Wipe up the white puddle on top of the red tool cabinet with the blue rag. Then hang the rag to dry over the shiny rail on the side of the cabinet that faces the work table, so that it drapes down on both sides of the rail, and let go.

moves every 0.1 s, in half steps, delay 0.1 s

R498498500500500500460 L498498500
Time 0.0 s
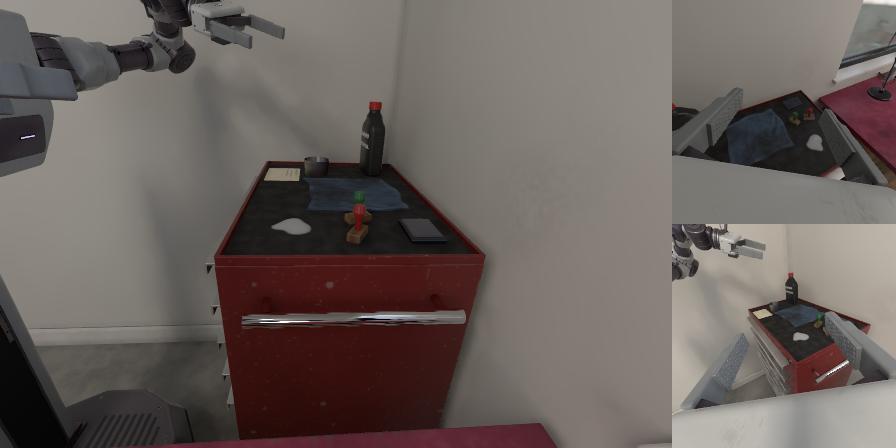C524 R432504327542507590590483459104e365548253 L464478436589529464457526414104e378480511

R507504509496504502460 L495492513
R522510522493508509460 L493480533
R542520540487512515460 L492464561
R558526557482518522460 L490450585
R562530560480520522500 L491446593
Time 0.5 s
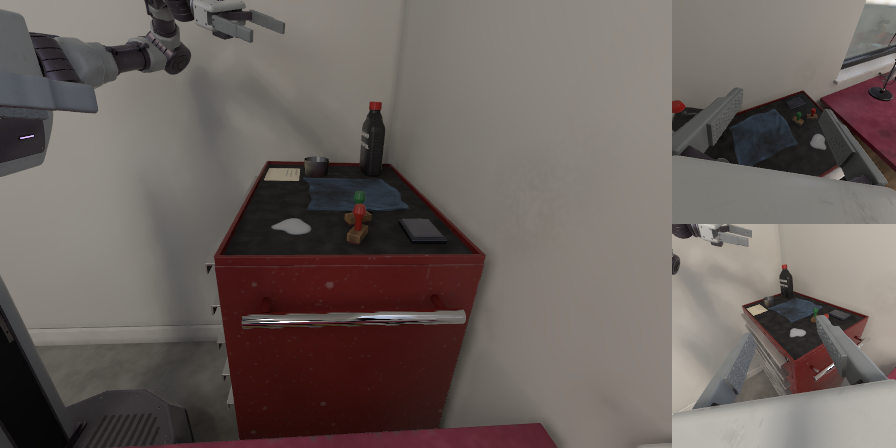C524 R438507332546515587588487455076e369544250 L464474443589529464457526414104e374481513

R558528555480520520500 L491448587
R553526545484518520500e582416492 L489454575
R550524539484518520500 L490462561
R548524541486516519500 L493468547
R549524543484516518500 L496476537
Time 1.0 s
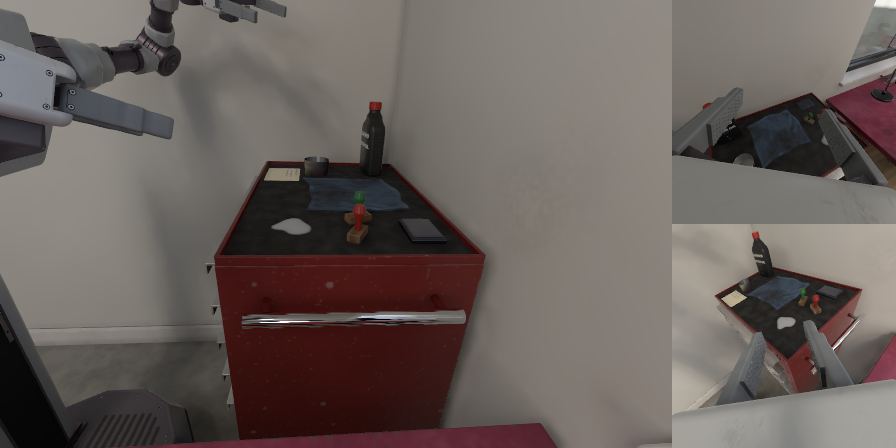C524 R452514344554536576582495444050e388524246 L462463462589529464456526414104e365483516

R550528553482518520500e634450569 L496484522
R552528559478520522500e632426577
R551528565478522524500e626410590
R547526568476522524500e615398601
R544528574478522524500e599396605
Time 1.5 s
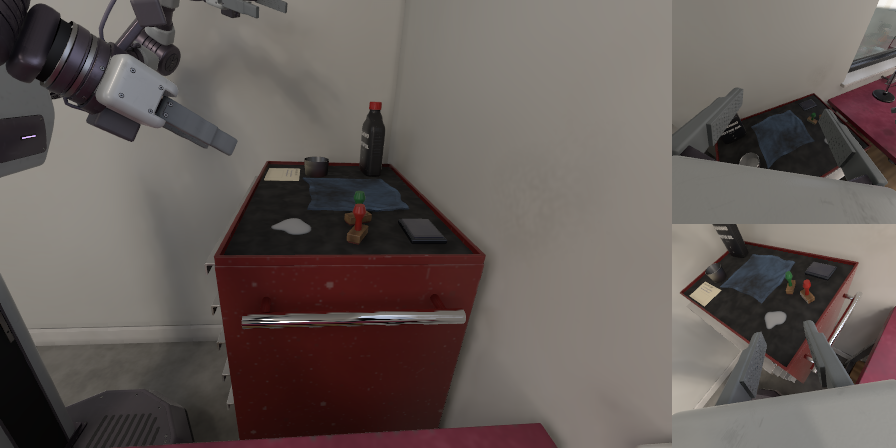C524 R465521358556557560573500432050e417510262 L462461466589529464457526414104e364482516

R540526578480520522500e579398607
R537526591484516520500e566408616
R532526599486514518500e555414623
R527526608488512517500e541412629
R519524611487512515500e530414636 L498498498
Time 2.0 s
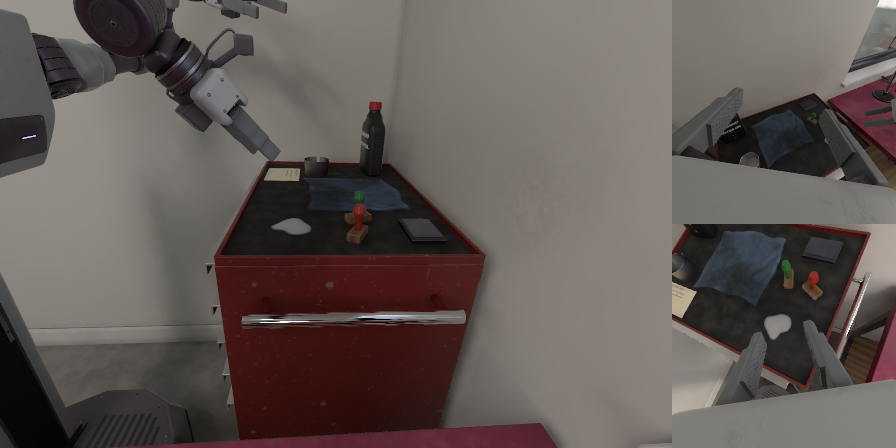C524 R475527379552574543563501422050e436487288 L462461466589529464457526413104e364482516

R513522613489512515500e516416643
R509520614489512515500e503422648
R509522614490512517500e497448653
R511524613490512517500e494482657
R513536609490512517500e489510656
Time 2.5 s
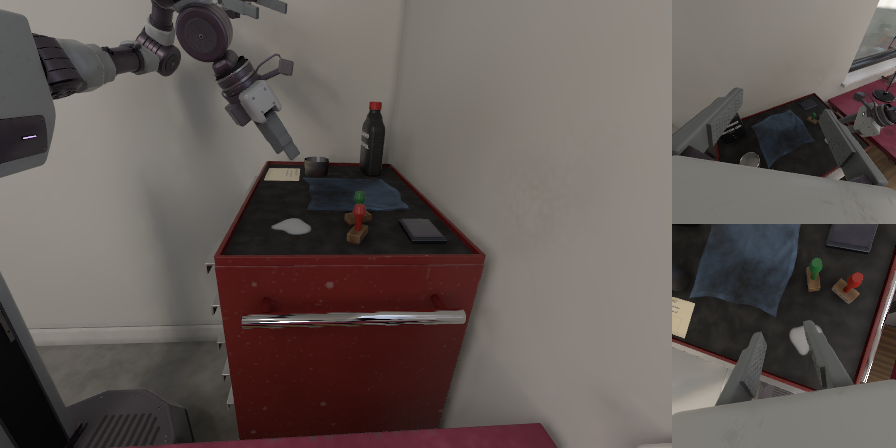C524 R479533405546584530555500416050e440467322 L462461466589529464457526413104e364482516

R518552603491510515500e483528652
R525570586495506511500
R531580569499502506500
R529576545
R523562528
